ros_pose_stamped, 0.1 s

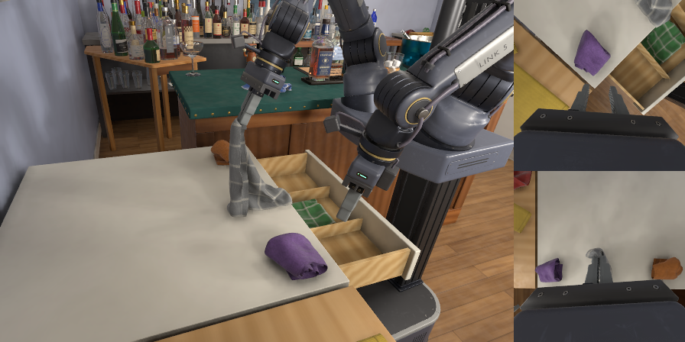R 560 10 1030, 44 0 -90, 0 -100 0, 2. L 459 289 941, 12 -17 -98, -82 -57 0, 37. Base. Camera 837 680 1301, -37 -79 -49, -91 41 4
right_pose: {position: {x: 0.5600, y: 0.0105, z: 1.0297}, orientation: {x: 0.974, y: 0.001, z: 0.225, w: 0.000}}
right_gripper: {position: 0.0023}
left_pose: {position: {x: 0.4586, y: 0.2886, z: 0.9407}, orientation: {x: 0.882, y: -0.459, z: 0.093, w: 0.048}}
left_gripper: {position: 0.0368}
base: {forward: 0.0000, left: 0.0000, turn_left: 0.000}

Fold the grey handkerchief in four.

right_pose: {position: {x: 0.5825, y: 0.0006, z: 1.0058}, orientation: {x: 0.974, y: -0.012, z: 0.228, w: 0.004}}
right_gripper: {position: 0.0042}
left_pose: {position: {x: 0.4593, y: 0.2814, z: 0.9387}, orientation: {x: 0.887, y: -0.452, z: 0.088, w: 0.046}}
base: {forward: -0.0001, left: 0.0000, turn_left: 0.000}
